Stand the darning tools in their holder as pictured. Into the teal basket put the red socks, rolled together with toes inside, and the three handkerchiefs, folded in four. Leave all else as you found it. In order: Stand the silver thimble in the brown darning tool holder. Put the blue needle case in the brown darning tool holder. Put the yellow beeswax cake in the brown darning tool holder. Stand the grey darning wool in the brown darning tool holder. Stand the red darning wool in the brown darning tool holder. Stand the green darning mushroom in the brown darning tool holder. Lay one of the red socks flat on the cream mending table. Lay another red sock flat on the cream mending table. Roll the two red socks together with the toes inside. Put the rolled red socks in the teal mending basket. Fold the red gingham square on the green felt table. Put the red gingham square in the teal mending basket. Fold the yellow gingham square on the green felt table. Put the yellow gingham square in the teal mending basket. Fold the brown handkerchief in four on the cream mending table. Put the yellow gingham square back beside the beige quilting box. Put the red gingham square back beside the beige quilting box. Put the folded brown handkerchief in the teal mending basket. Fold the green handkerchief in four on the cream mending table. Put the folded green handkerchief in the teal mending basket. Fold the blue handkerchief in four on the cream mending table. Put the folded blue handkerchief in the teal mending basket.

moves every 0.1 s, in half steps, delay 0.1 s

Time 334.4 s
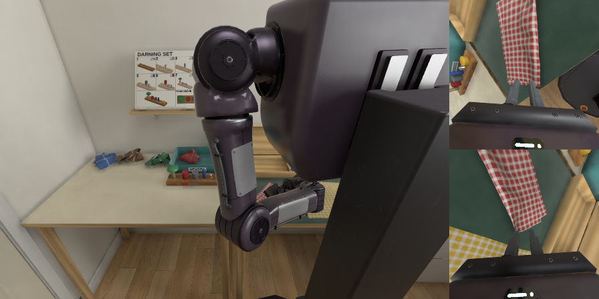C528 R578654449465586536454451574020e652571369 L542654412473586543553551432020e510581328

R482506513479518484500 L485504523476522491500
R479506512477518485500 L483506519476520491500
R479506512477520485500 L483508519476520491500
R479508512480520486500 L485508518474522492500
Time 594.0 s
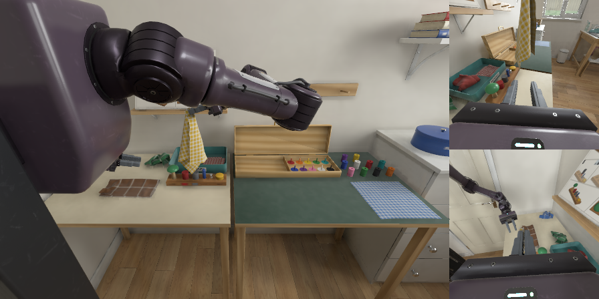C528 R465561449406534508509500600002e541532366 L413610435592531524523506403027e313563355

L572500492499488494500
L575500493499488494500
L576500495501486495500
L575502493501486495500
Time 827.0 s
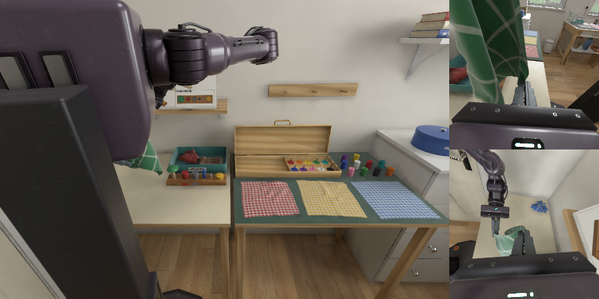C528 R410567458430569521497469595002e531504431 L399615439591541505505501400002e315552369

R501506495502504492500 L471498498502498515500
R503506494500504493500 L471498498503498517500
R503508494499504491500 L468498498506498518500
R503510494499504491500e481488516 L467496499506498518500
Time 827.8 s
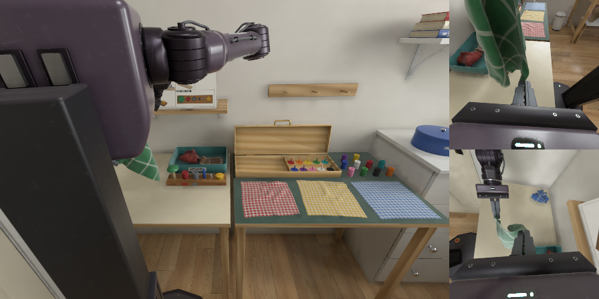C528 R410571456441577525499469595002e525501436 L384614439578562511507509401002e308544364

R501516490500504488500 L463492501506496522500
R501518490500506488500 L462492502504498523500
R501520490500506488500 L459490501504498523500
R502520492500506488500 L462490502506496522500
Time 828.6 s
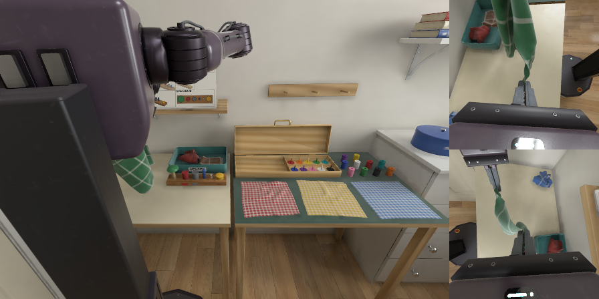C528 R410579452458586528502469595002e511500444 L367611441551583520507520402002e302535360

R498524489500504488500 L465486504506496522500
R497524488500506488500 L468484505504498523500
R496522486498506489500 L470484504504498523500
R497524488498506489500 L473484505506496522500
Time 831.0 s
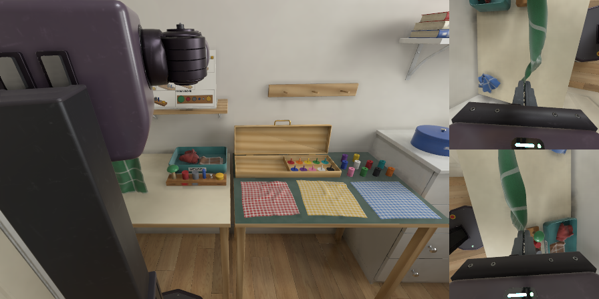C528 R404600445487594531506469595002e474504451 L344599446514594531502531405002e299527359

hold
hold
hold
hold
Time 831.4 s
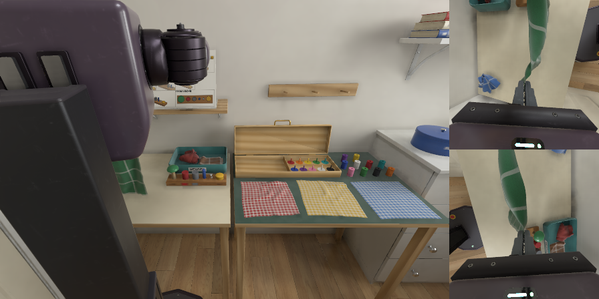C528 R404600445487594531506469595002e474504451 L344599446514594531502531405002e299527359

hold
hold
hold
hold
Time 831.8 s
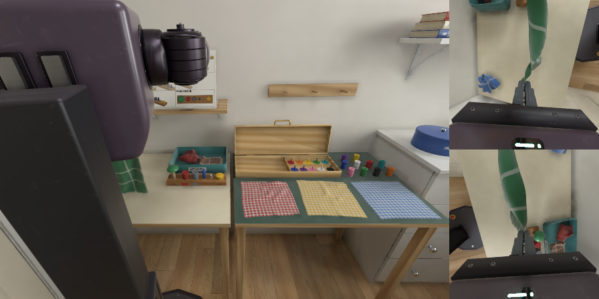C528 R404600445487594531506469595002e474504451 L344599446514594531502531405002e299527359

hold
hold
hold
hold
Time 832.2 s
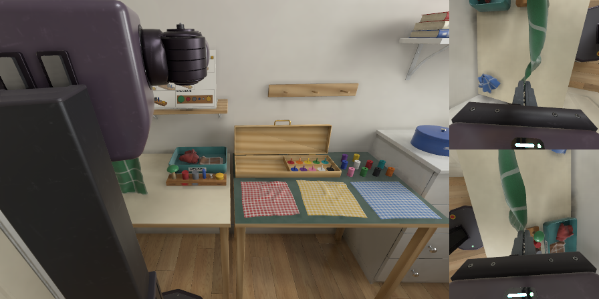C528 R404600445487594531506469595002e474504451 L344599446514594531502531405002e299527359

hold
hold
hold
hold
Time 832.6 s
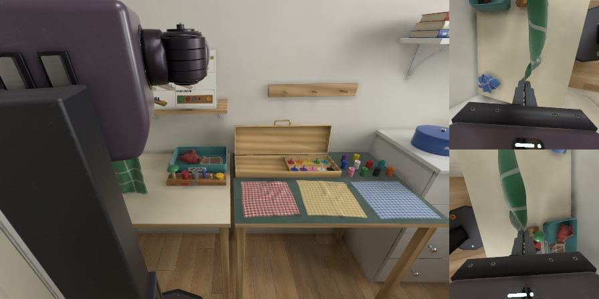C528 R404600445487594531506469595002e474504451 L344599446514594531502531405002e299527359

hold
R505500497 L501498497
R508500498 L499498498
R508498498 L497498499
R508498498 L496498498
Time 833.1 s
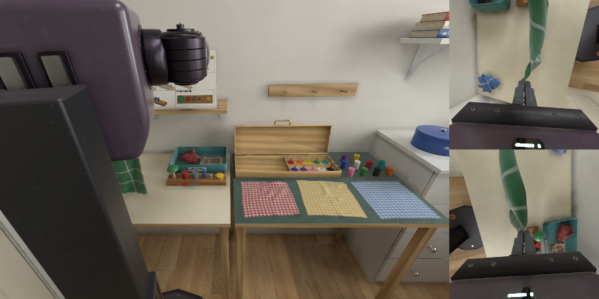C528 R405600445487594531506469595002e475504451 L343599446514594531502531405002e299527359

hold
hold
L502498499
hold
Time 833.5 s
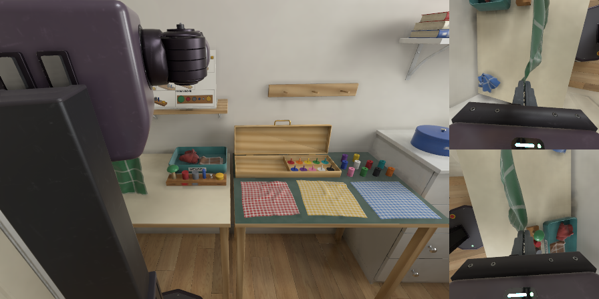C528 R405600444487594531506469595002e475504451 L343599445514594531502531405002e299527359

hold
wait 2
R504510502486498499500 L502512503487502501500e509510539
R505520509474498499500 L501528509475504501500e521520571
R507530524477498500500 L504538523475504501500e524518576
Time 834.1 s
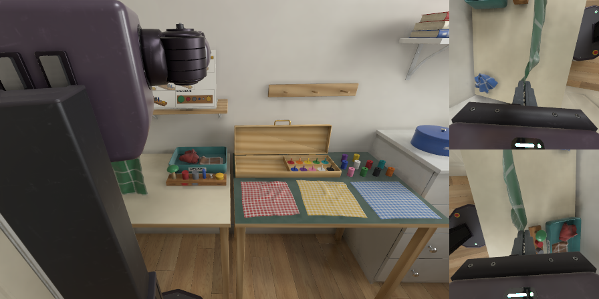C528 R405601445488596525505476597002e477505451 L342601446514596525501525403002e300527362

R506536534482498501500 L505542532482502501500e526512571
R505536544485498502500 L504540542487502501500e528506572
R503536552487498501500 L503536549488502503500e538506580
R503536556488498500500 L502536559488502503500e550508589
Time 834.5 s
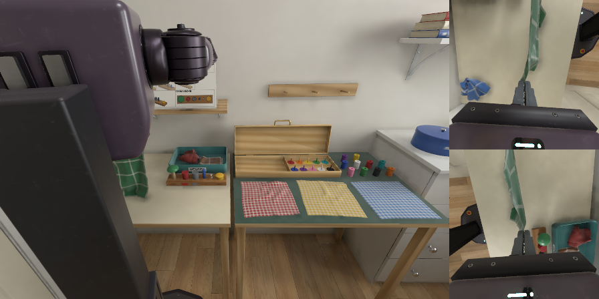C528 R406609454487599511503490599002e482509451 L343611455515598510499511401002e305530377

R503538561489498502500 L504538562487502501500
R505542564489498502500 L504540562489502502500
R504546562491498501500 L504542562492500502500
R503548556 L504544558
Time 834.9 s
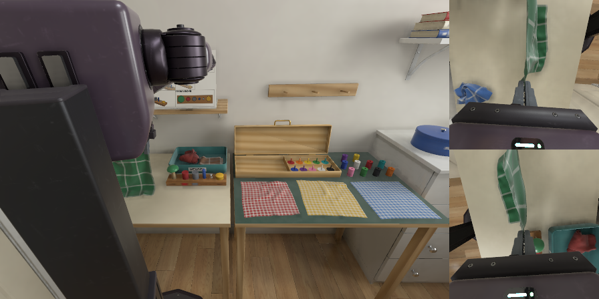C528 R406619468487599502502498600002e480514451 L343620469514599501497501400002e317532396

R504548551 L503546552
R505546544504502500500 L499544542505500501500
R502544536507502500500 L501542534509498499500
R503538524512502500500 L503536521512498500500
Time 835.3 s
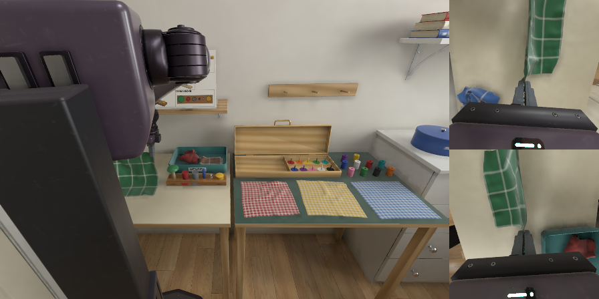C528 R406629479487599502502498600002e474520449 L343630480514599502497502400002e334534409

R504528514514502501500 L502526511513498502500
R500512504 L501510502510498501500
R502502499
hold
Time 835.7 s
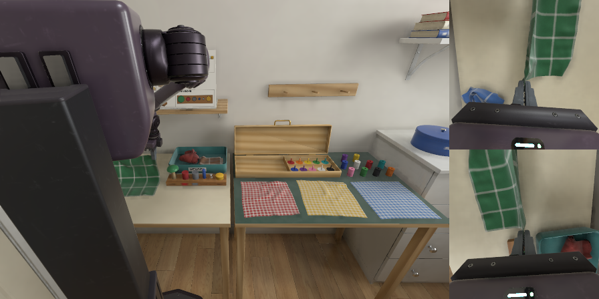C528 R406635482487599509503491600002e472524448 L343635484514599509499509400002e336537409

hold
hold
R502498499
L502496492
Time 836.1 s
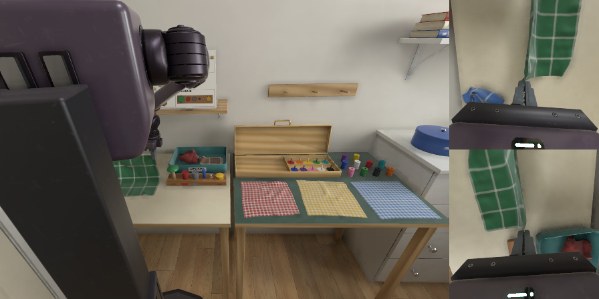C528 R406635482487599509503491600002e472524448 L343635484514599509499509400002e336537409

L502494492
hold
hold
R503498498
hold
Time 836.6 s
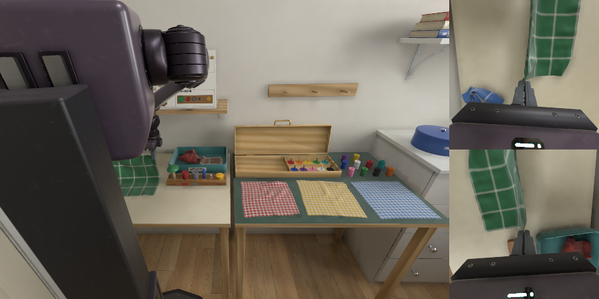C528 R406635482487599509503491600002e472524448 L343635483514599509499509400002e335537408

hold
L503496494
hold
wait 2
R502484487497500499500 L503482485496502500500
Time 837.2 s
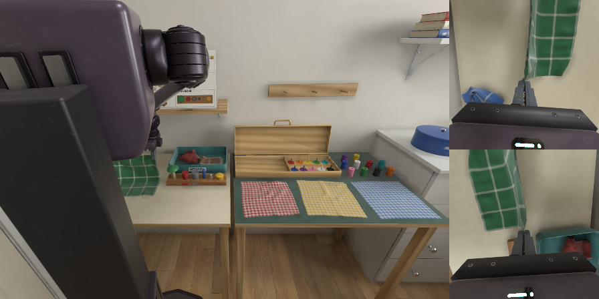C528 R406635482487599509503491600002e472524448 L343635483514599509499509400002e335537408

R502466476493498500500e505478504 L503466473493502500500
R500444461e517464509 L502446457495500499500e459494473
R501432446e530462508 L501432443
R504430435504502500500e532466507 L502430432504500500500
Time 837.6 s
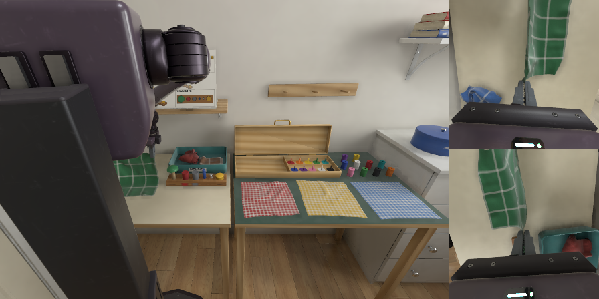C528 R406628478487599506502494600002e475520450 L344628479514599505498506400002e328536404

R508438428509502499500e533470504 L506438424509498499500
R509440420512502500500e527470503 L510442418511498498500
R512444414512502500500e514472501 L513444411512498500500
R513446411513502499500 L514444410513498499500
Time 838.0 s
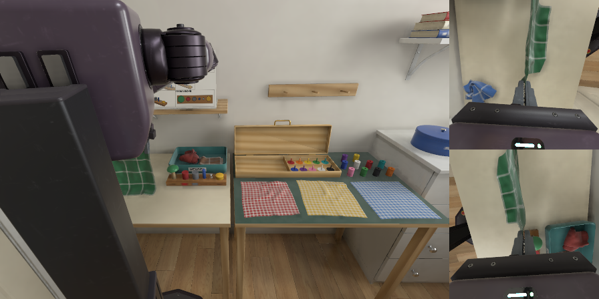C528 R407614462487598512504488599002e483512451 L344614463514598512499512401002e311534386

R513452411513500499500 L514448410512498497500
R513460416509500499500 L515458415509500499500
R514468422506502499500 L514468422506500499500
R514480434e475490501 L514480434
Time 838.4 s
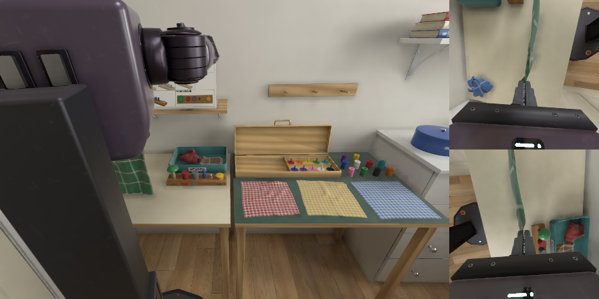C528 R409603443487597521504479598002e483508451 L346603444513597521500521402002e301528366

R512492446 L512490446
R509504464 L508504463
R504512479496498500500 L506516478497500499500
R502518492 L504524491496500500500
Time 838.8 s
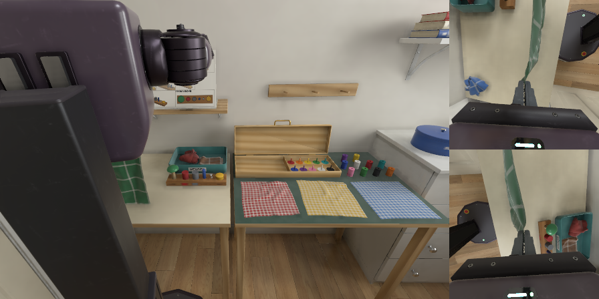C528 R412601432488597523505478597002e479507451 L348601432514596522501522403002e298524356

R504520502496500500500 L502526503496502500500
R502516511496500500500 L501522513496502500500
R499510522496500500500 L500514519496500500500
R498506529497500502500 L497508527496500500500
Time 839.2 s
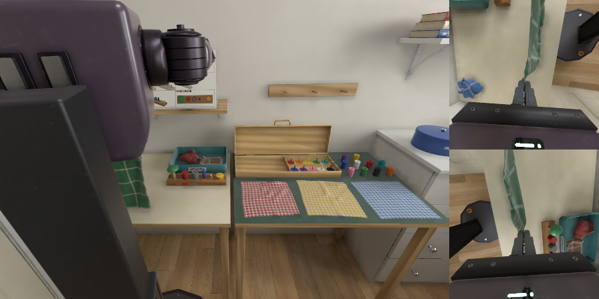C528 R411605432488597519504481598002e480510451 L348607433515597519500519402002e299527359

R495504535497498502500 L496504537497500502500
R493504539496498500500 L494504541497500502500
R490504543496500500500 L492504542496500500500
R490506546496500500500e500496500 L490506546496502500500
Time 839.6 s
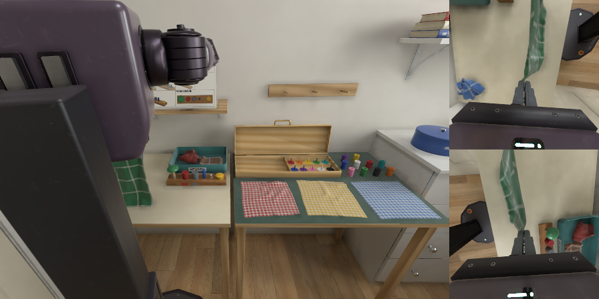C528 R410607440487598516503485599002e483510451 L347609441514598515500516401002e302530366

R489508548496500500500 L491508547496502500500e518498554
R492512549496500500500 L492512549496500500500e519490561
R494518550494498501500 L494514552494500501500e526490568
R500526556489498502500 L499520557491502501500
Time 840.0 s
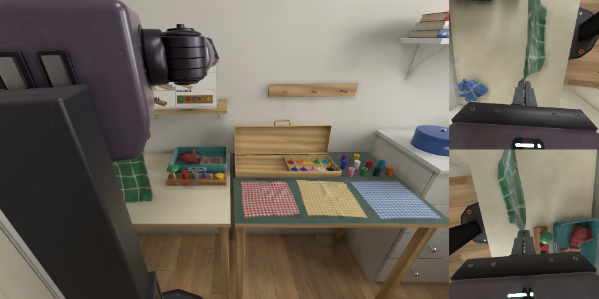C528 R407609451487598512504488599002e483510451 L344611451515598511499511401002e305531377

R502532559487498501500 L502526559489502502500
R503526545 L504522542492500502500
R503510517498500501500 L503508517497500502500
hold
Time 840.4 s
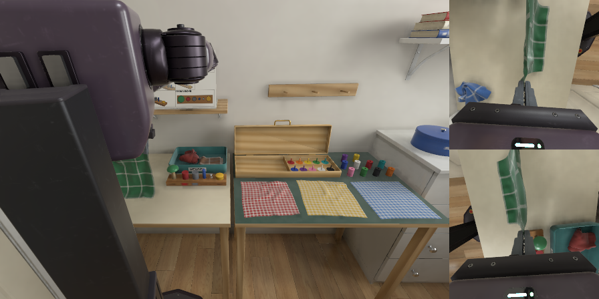C528 R407615463487599504502496600002e482513451 L344616464514599504498504400002e314531392

hold
R501496495500500500500
L502498499
L502500503
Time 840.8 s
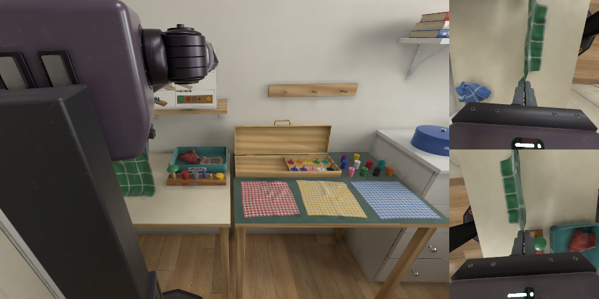C528 R407615462486599505502496600002e482513451 L344616463514599504498504400002e314531392

L501500506
hold
hold
hold
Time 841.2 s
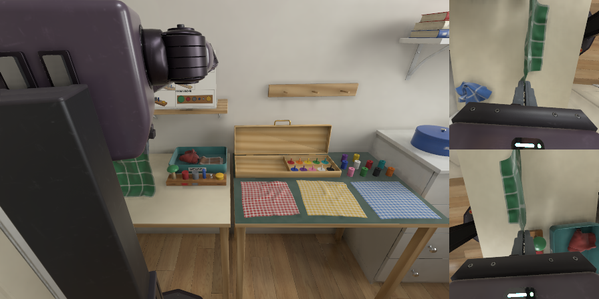C528 R407615463486599504502496600002e482513451 L344617465514599503498504400002e315531393

L502498496
hold
hold
hold
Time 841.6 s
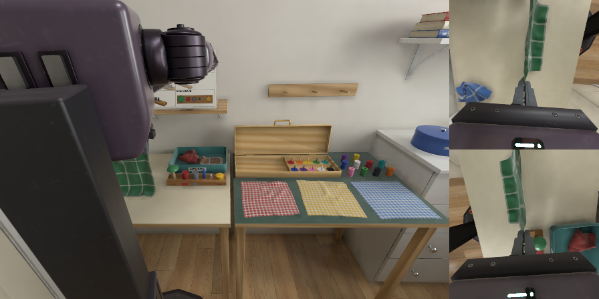C528 R407615463486599504502496600002e482513451 L344617464514599504498504400002e314531393

hold
hold
R506518526496500500500 L506516522496500500500
R508540553493498500500 L509538550493500500500
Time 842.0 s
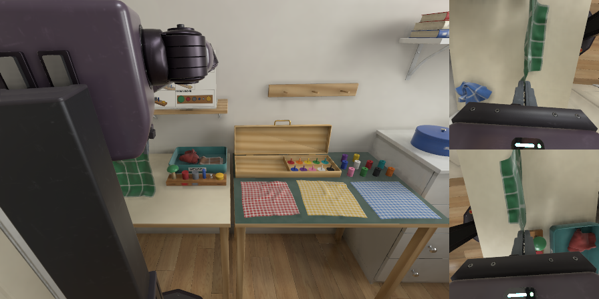C528 R407616463486599504502496600002e482513451 L343617465514599503498504400002e314531393

R512552563 L513548562
R511552558 L512548556
R510548545503500501500 L509544546504500502500
R508542533507502500500 L506540534508498502500
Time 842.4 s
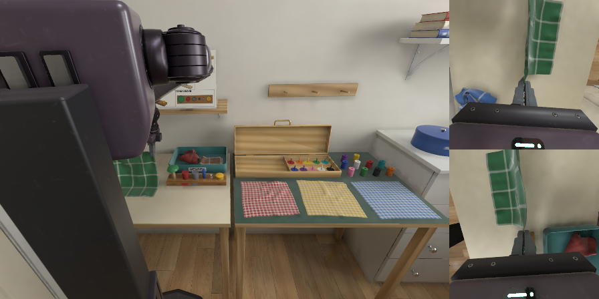C528 R409627477487599500501500600002e478519450 L346628478514599500498500400002e330533406

R505534520513502502500e479518496 L506532518513498502500
R504526511516502500500e486512496 L504526507514498501500
R501516495518502499500 L503516494516498500500
R502508480518502499500 L501506478520498498500
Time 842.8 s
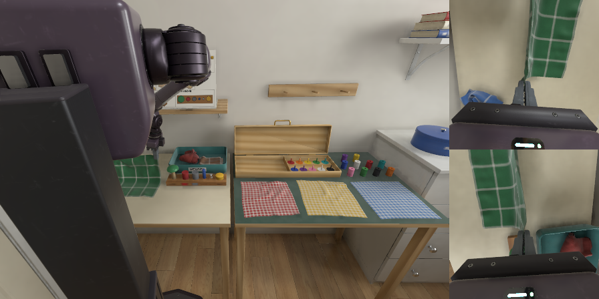C528 R409635481487599510503490600002e475523449 L347635483513599509499509400002e336536409

R502506468522502501500 L500504465524496497500
R502512457526504501500 L501508455527496498500
R503520450530504499500 L503518450530496499500
R503526450531504501500 L501526451531496498500
